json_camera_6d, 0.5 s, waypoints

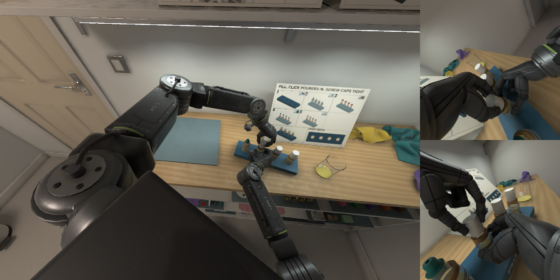R 247 54 684, 2 -42 91, 100 2 -1, 29, tips 13 17 105, 21 58 105, 5 58 105, -8 36 47, -18 35 42. L 247 14 647, -2 60 80, -92 -32 22, 19, tips 14 -22 104, 20 -53 105, 5 -53 105, -8 -34 49, -18 -34 43. Base. Head 36 52. Camera 1482, 0 -61 -79
{"right": {"position": [0.247, 0.054, 0.684], "rotation": [0.014, -0.906, -0.423, 1.000, 0.021, -0.012], "gripper": 0.029, "thumb": [0.013, 0.017, 0.105], "index": [0.021, 0.058, 0.105], "middle": [0.005, 0.058, 0.105], "ring": [-0.008, 0.036, 0.047], "little": [-0.018, 0.035, 0.042]}, "left": {"position": [0.247, 0.014, 0.647], "rotation": [-0.383, 0.733, -0.562, -0.923, -0.317, 0.216], "gripper": 0.019, "thumb": [0.014, -0.022, 0.104], "index": [0.020, -0.053, 0.105], "middle": [0.005, -0.053, 0.105], "ring": [-0.008, -0.034, 0.049], "little": [-0.018, -0.034, 0.043]}, "base": [0.000, 0.000, 0.000], "head": [0.626, 0.910]}

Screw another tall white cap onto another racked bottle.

{"right": {"position": [0.248, 0.055, 0.684], "rotation": [0.014, -0.906, -0.423, 1.000, 0.021, -0.011], "gripper": 0.014, "thumb": [0.016, 0.047, 0.094], "index": [0.018, 0.044, 0.101], "middle": [0.004, 0.044, 0.100], "ring": [-0.008, 0.036, 0.047], "little": [-0.018, 0.035, 0.042]}, "left": {"position": [0.248, 0.016, 0.646], "rotation": [-0.847, 0.419, -0.329, -0.532, -0.666, 0.523], "gripper": 0.005, "thumb": [0.013, -0.045, 0.096], "index": [0.018, -0.041, 0.101], "middle": [0.005, -0.042, 0.100], "ring": [-0.008, -0.035, 0.048], "little": [-0.018, -0.035, 0.043]}, "base": [0.000, 0.000, 0.000], "head": [0.626, 0.910]}
